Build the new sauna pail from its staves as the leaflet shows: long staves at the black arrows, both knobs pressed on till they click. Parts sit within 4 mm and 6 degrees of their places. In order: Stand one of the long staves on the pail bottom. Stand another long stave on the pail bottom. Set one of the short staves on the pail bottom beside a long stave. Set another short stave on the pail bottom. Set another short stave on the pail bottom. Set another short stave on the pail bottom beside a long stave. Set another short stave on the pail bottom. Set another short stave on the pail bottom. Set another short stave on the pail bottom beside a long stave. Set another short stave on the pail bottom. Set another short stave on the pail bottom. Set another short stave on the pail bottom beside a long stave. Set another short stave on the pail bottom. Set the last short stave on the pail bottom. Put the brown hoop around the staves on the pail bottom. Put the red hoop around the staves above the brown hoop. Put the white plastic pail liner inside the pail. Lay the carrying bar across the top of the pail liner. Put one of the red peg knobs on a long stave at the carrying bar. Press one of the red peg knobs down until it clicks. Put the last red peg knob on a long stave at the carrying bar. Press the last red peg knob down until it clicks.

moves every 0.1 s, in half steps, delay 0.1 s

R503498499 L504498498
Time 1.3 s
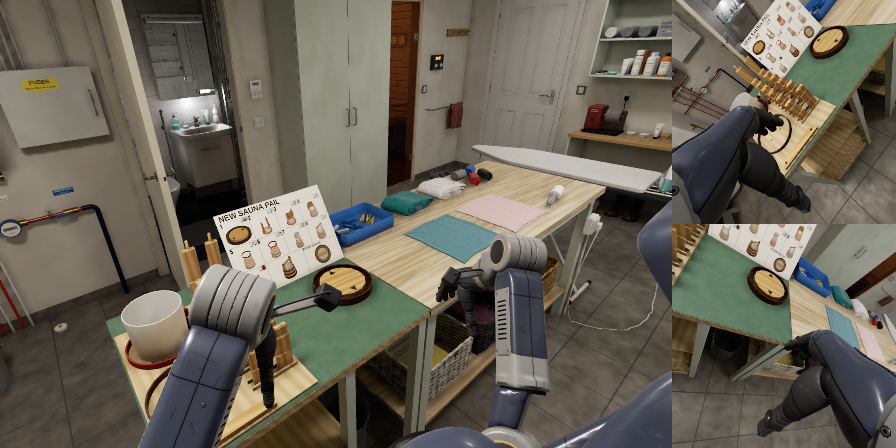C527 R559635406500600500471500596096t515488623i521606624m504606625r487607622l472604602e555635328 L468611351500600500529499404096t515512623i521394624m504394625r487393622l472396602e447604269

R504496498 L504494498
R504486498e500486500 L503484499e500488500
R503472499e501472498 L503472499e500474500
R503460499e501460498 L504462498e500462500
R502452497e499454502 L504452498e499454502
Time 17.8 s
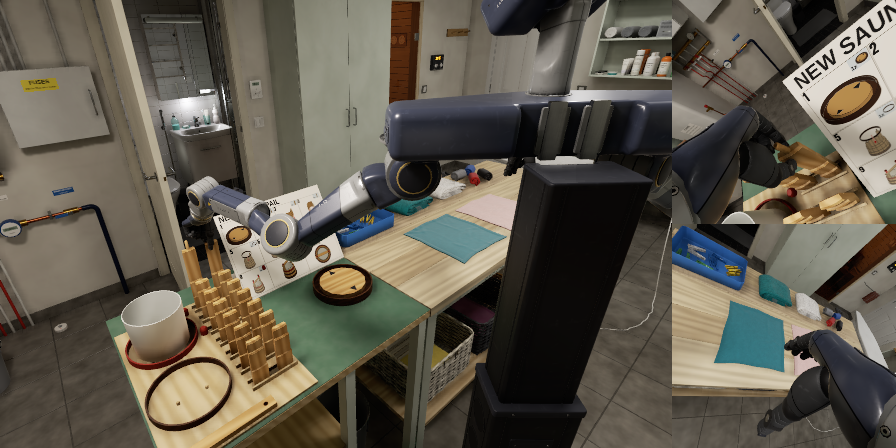C527 R641605527500600500474500596096t515488623i521606624m504606625r487607622l472604602e699592456 L396639498500600500564500423003t515466624i516440625m506456575r490460566l478461560e470598427

Lt500498500i500501500
Lt500497499i500503499m500500499l501500499
Lt501493497i501508497m500500497r500500497l501500497
hold
Lt500492498i501508498m500500497r500500497
Lm500500497r500500497l501500497
Lm500500497
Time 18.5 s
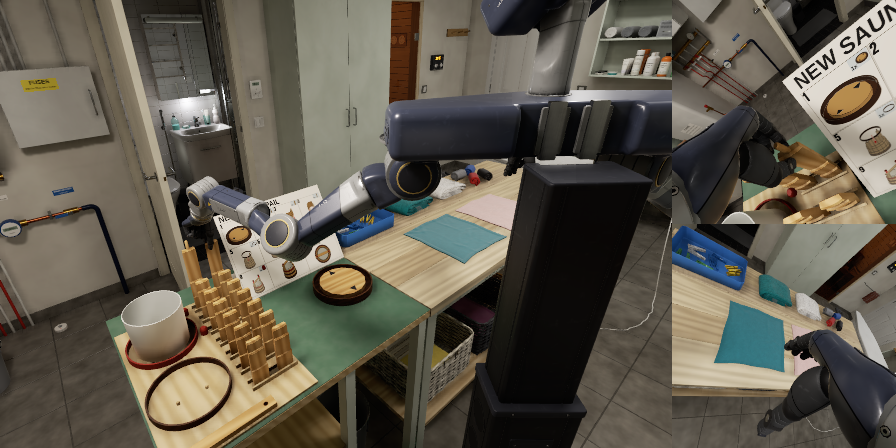C527 R641605527500600500474500596096t515488623i521606624m504606625r487607622l472604602e699592456 L396639498500600500564500423001t516465624i516442625m506456572r490460563l479461557e470598427

Lm500500497r500500497
L503496499m500500497r500500497l500500498
L503476499
L502452497m500500497r500499497l500500498
L502424497e483468494
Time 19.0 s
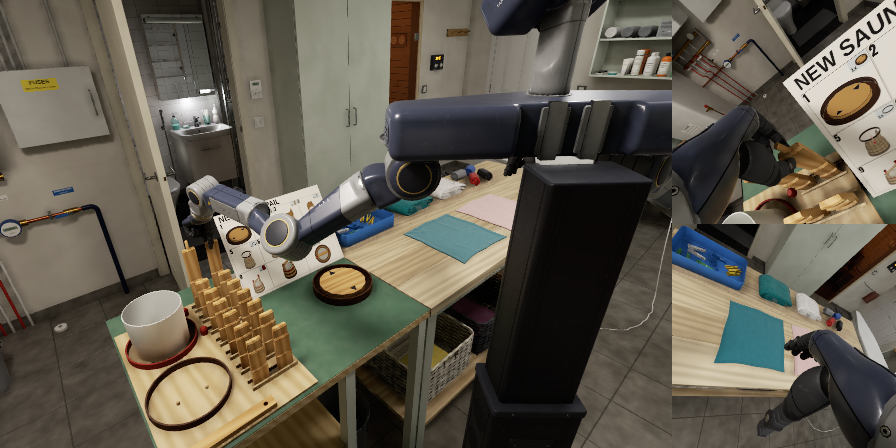C527 R641605527500600500474500596096t515488623i521606624m504606625r487607622l472604602e699592456 L396637498500600500564500423001t515465624i516442625m506456567r490460559l479461554e470597427

L502404497500502500500
L502396497m500500497r500499499l500499499
L506394499500500500500
L517398503
L534410510498500499500t501492497m500499499r499499499l500499499e486460503
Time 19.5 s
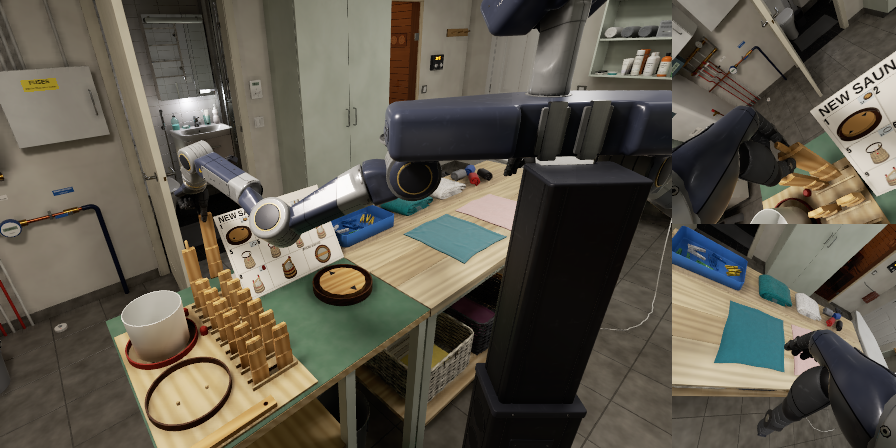C527 R641605527500600500474500596096t515488623i521606624m504606625r487607622l472604602e699592456 L397612498500600500563500423001t515465624i516442626m507455563r490459557l479460552e465587426

L562446518495500497500e494482498
L585486523494500494500e503510499
L594514527494500494500e509528501
L596528528494500494500e512534503
L596534528494500494500e513532506
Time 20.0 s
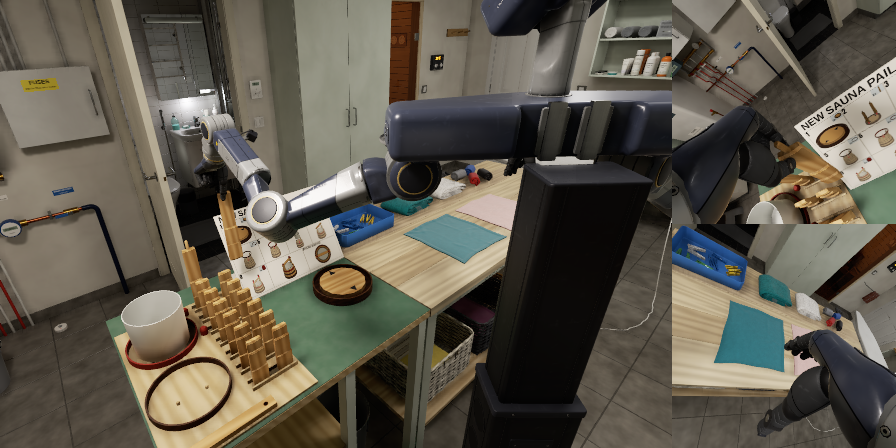C527 R641605527500600500474500596096t515488623i521606624m504606625r487607622l472604602e699592456 L412601503502600497564496423001t515464624i516442626m507455563r490458556l478459551e464585426

L595534525493502493500
L597532519493502493500
L597532514494500494500
L597532512494500494500e514528509
L597532507494500494500e514526509
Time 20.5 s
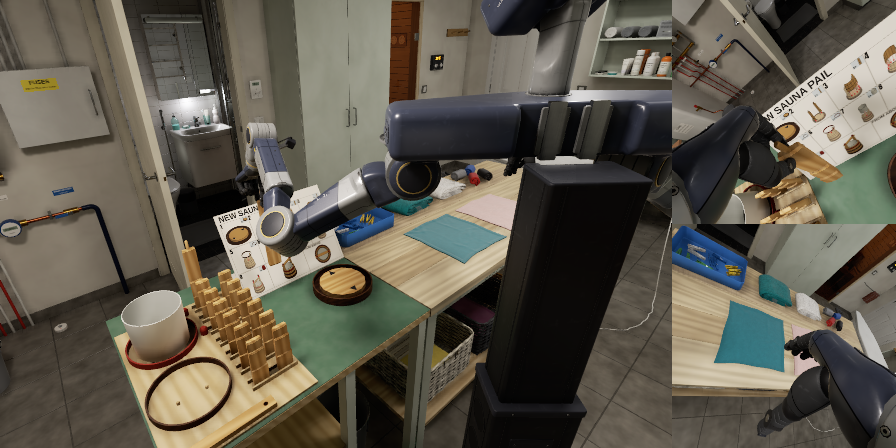C527 R641605527500600500474500596096t515488623i521606624m504606625r487607622l472604602e699592456 L438610510507599491563488423001t515464624i516442626m507455563r490458556l478459551e469595428

L598532503494500494500e517528511
L598534498493502493500e519528512
L597534493493502493500e520528510
L597532488493500496500e521530508
L597532486493500496500e522530509
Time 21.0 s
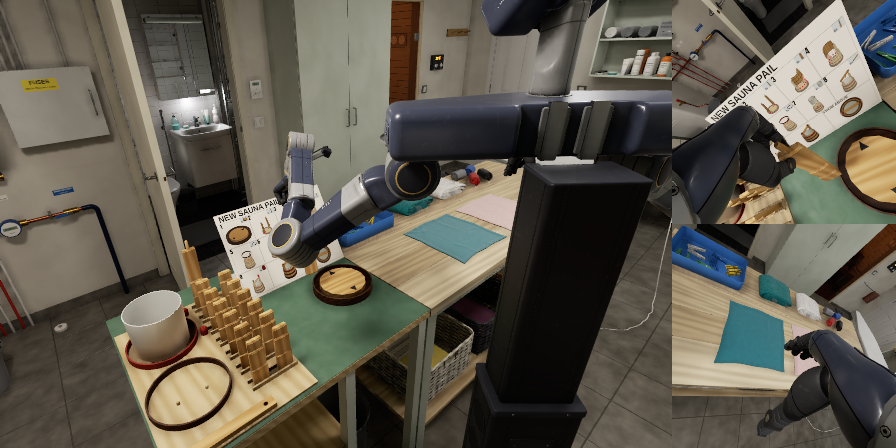C527 R641605527500600500474500596096t515488623i521606624m504606625r487607622l472604602e699592456 L468621510513598484561480424001t515464624i516442626m507455563r490458556l478459551e474603429

L595532484494500494500e524528511
L593532483494500494500e523528512
L589532483494500494500e525526513
L572528487494500494500
L550524492
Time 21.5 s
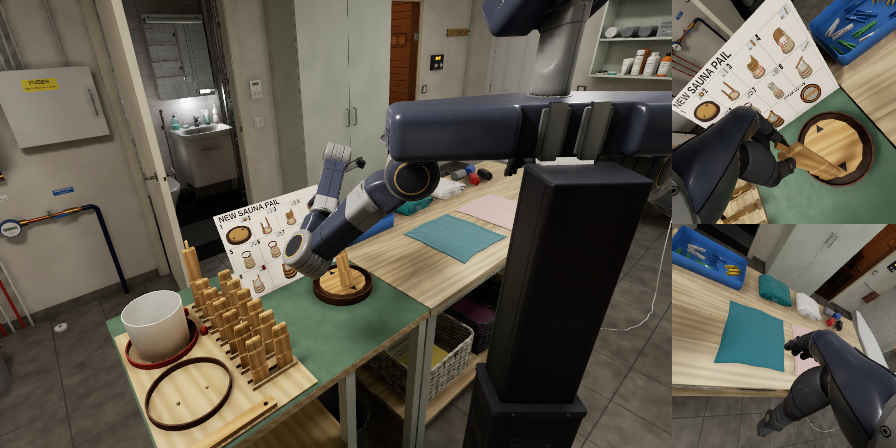C527 R641605527500600500474500596096t515488623i521606624m504606625r487607622l472604602e699592456 L494631506517596479561473425001t515464624i516442626m507455563r490458556l478459551e480612431

L525514494
L507502497498502499500
hold
L499500497
hold
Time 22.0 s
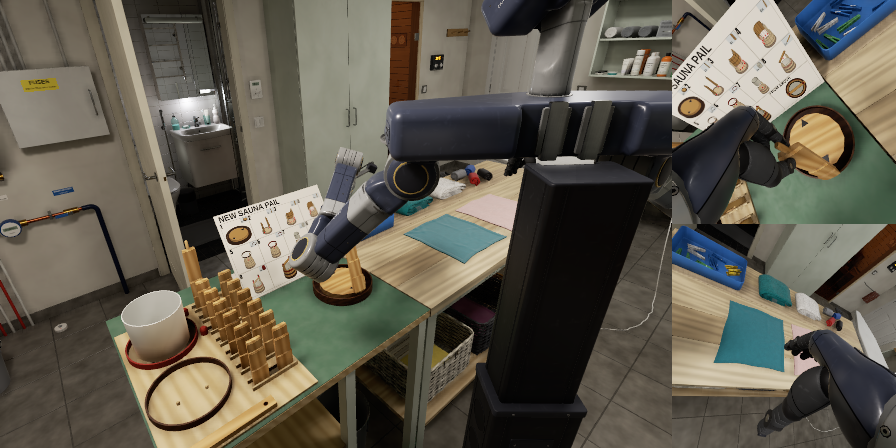C527 R641605527500600500474500596096t515488623i521606624m504606625r487607622l472604602e699592456 L501634505519595477560470426001t515464624i516442626m507455563r490458556l478459551e483614432

L499502494503498499500
L498504492507498497500t501493498i501508497r500499500l500499500
L500506493
L499506494
L499506497
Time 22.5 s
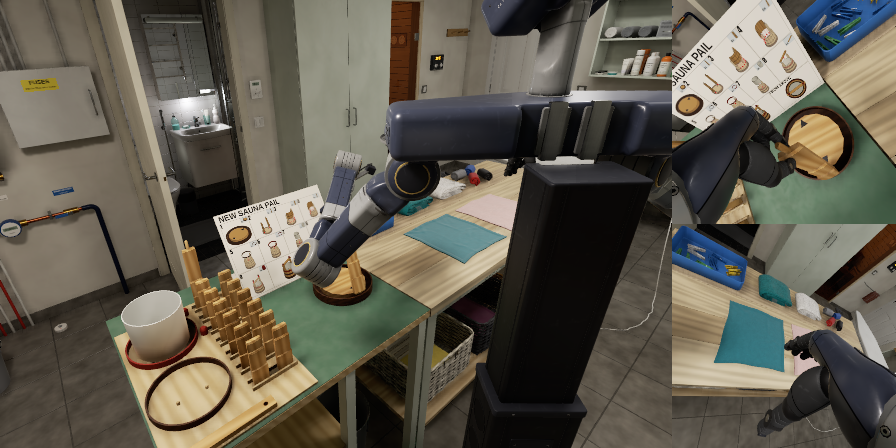C527 R641605527500600500474500596096t515488623i521606624m504606625r487607622l472604602e699592456 L501635504520596480560472425001t515465624i516443625m507455563r490457556l478458551e485616429

L498504499
L495504504
L491504511
L489504514
L489506510
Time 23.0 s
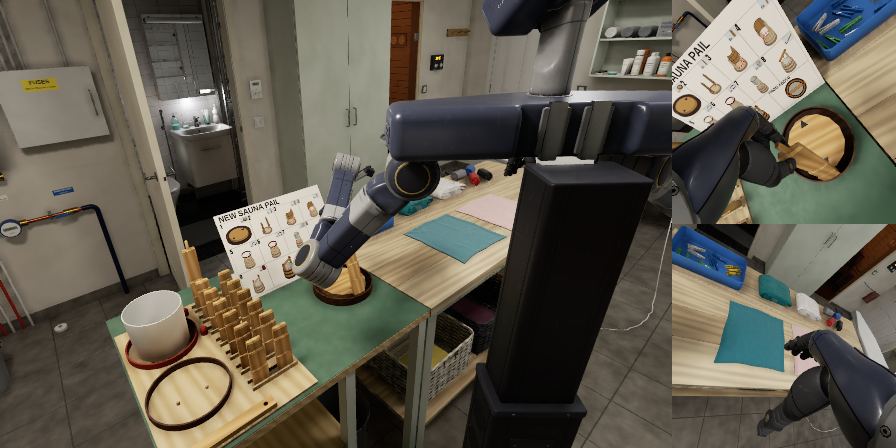C527 R641605527500600500474500596096t515488623i521606624m504606625r487607622l472604602e699592456 L500637506520596479560471425001t515465624i516443625m507455563r490457556l478458551e485616429

L500504496504500505500
L516498479511500509500
L530492460518500513500e526522452
L540492447522500518500e536526435
L541494446522500518500e543524428
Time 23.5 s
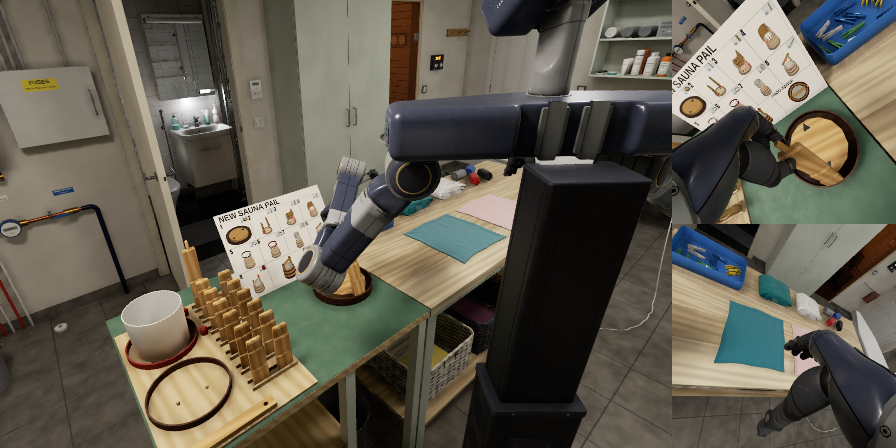C527 R641605527500600500474500596096t515488623i521606624m504606625r487607622l472604602e699592456 L502637503514598487561481423001t515465624i516443625m507455563r490457556l478458551e488619424

L541496450523500517500e506492431
L530500464516500512500e467466451
L511502483e473474483
L502502497e493494500
Le501502503
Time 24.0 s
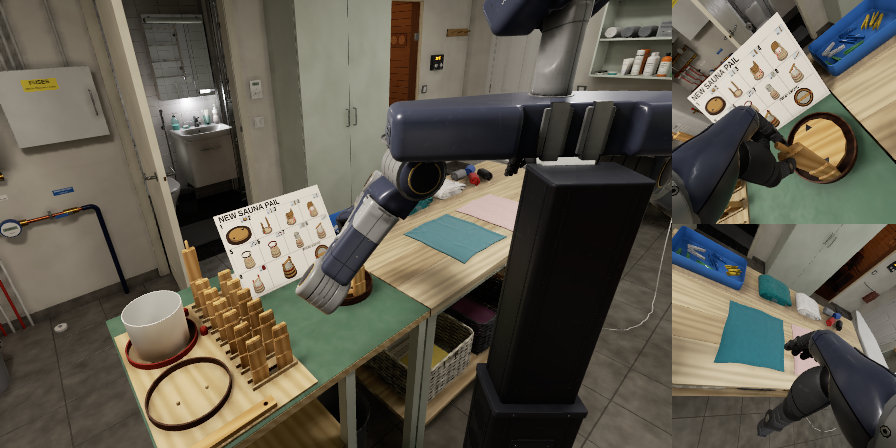C527 R641605526500600500474500596096t515488623i521606624m504606625r487607622l472604602e699592456 L510636493501600503563502422001t515465624i516443625m507455563r490457556l478458551e488617409

hold
hold
hold
L499500494
hold
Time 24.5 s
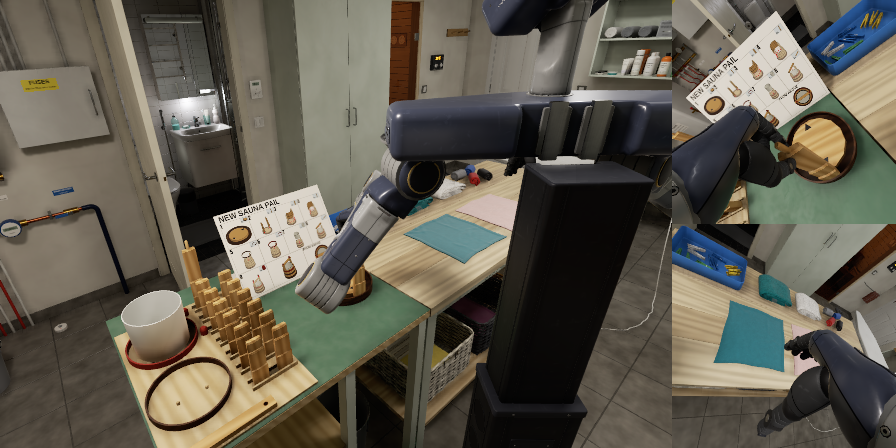C527 R641605527500600500474500596096t515488623i521606624m504606625r487607622l472604602e699592456 L510637494501600503563501422001t515465624i516443625m507455563r490457556l478458551e489617409

hold
hold
L503502499e492496505
L504506500e486490508
L503508499e482488505
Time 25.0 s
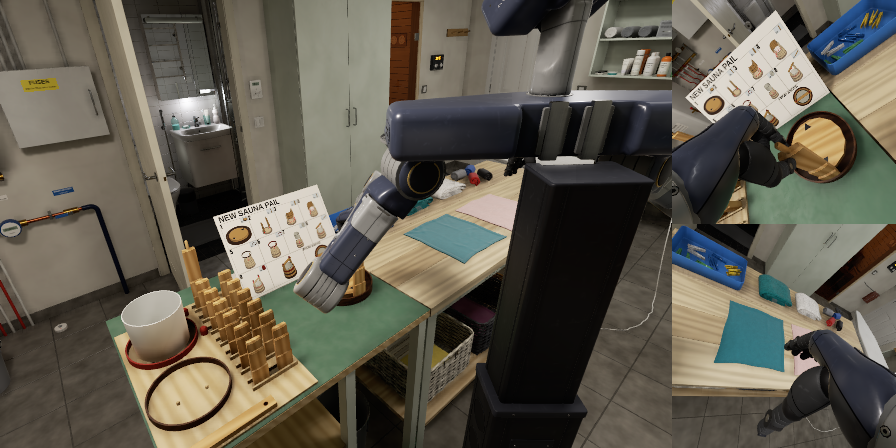C527 R641605527500600500474500596096t515488623i521606624m504606625r487607622l472604602e699592456 L510637494501600503563501422001t515465624i516443625m507455563r490457556l478458551e488616409

L500508500e485488502
L501506498e492492502
hold
hold
hold
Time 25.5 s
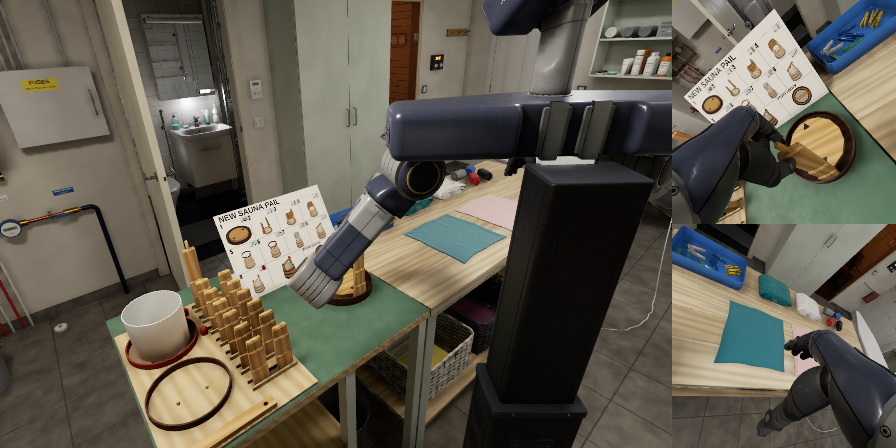C527 R641605527500600500474500596096t515488623i521606624m504606625r487607622l472604602e699592456 L510639494501600503563501422001t515465624i516443625m507455563r490457556l478458551e485614409

L500498500e492496505
L500496500e486490508
L501496498e485488509
L503498499e484488511
L503502499e485488509
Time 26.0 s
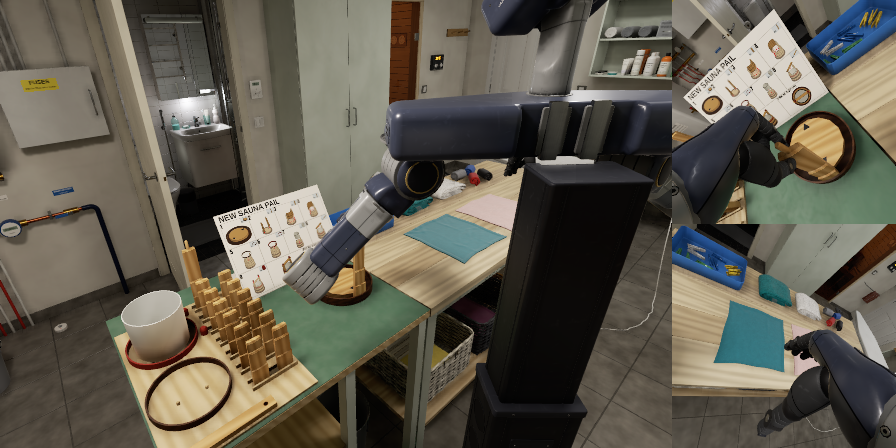C527 R641605527500600500474500596096t515488623i521606624m504606625r487607622l472604602e699592456 L510638494501600502563501422001t515465624i516443625m507455563r490457556l478458551e482612411

L501506498e485488505
L501506498e492492502
Le497498501
hold
hold
L499500497500500500500
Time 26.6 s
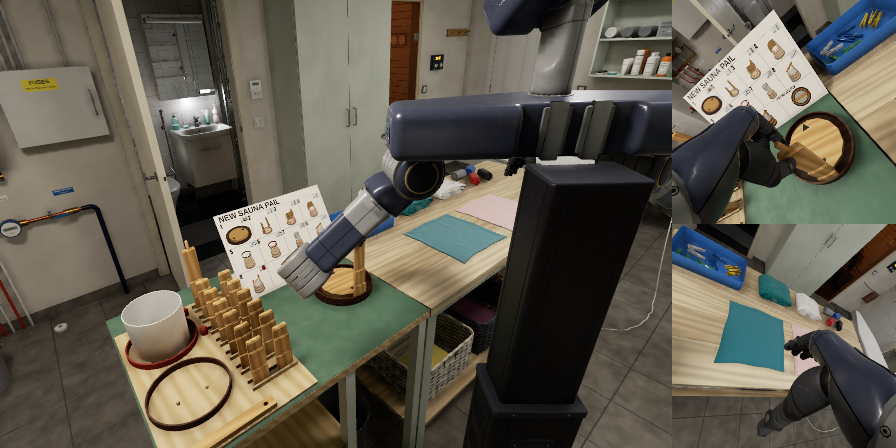C527 R641605527500600500474500596096t515488623i521606624m504606625r487607622l472604602e699592456 L511639495501600503563501422001t515465624i516443625m507455563r490457556l478458551e480609412

hold
L499500497
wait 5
Lt502492498i501507498
Lt501496499i501503499
Lt500501500i500499500
Lt500502500i500499500
Lt500503500i499497500
Lt500504500i499496500
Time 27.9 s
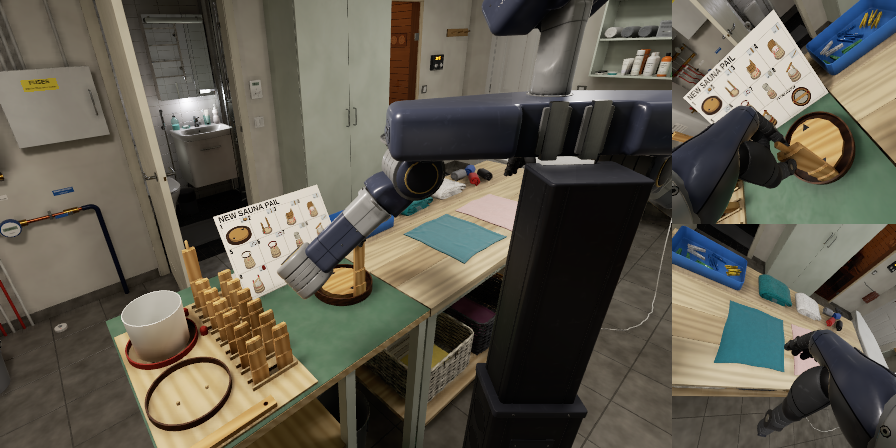C527 R641605527500600500474500596096t515488623i521606624m504606625r487607622l472604602e699592456 L511639494501600503563501422004t515466624i516441625m507455563r490457556l478458551e480609412

Lt500506500i499493500m500501503r500501502l501501502
L499498497i500494500r500503504l500501503
Li500495500m500501507r500502506l501502505
Lm500501504r500501503l500501503
Lt500501500m500502505r500500502l501502504
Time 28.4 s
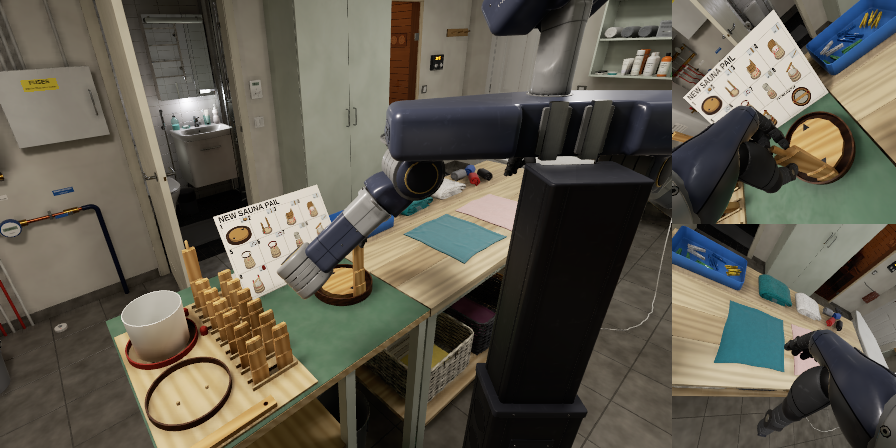C527 R641605527500600500474500596096t515488623i521606624m504606625r487607622l472604602e699592456 L511639494501600503563501422013t515473624i515434625m507456566r490460560l478459554e480609412

L501490498m500501504r500500502e492492509
L499476497l501501503e478478519
L482468498r500500502e474472512
L458466502m499499502r500500502e480472490
L433472505r500500502l500500501e487470468
